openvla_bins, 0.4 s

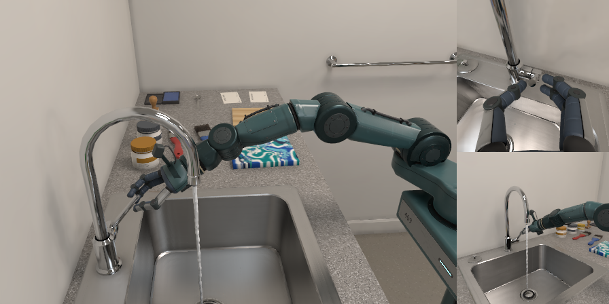R -193 105 824, -83 56 -4, -39 -52 76, 21, tips 0 -17 122, 10 20 123, -10 17 123. Camera 1522, -1 -87 -49

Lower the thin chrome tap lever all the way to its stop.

150 112 129 128 132 120 121 128 118 128 128 136 129 128 137 128
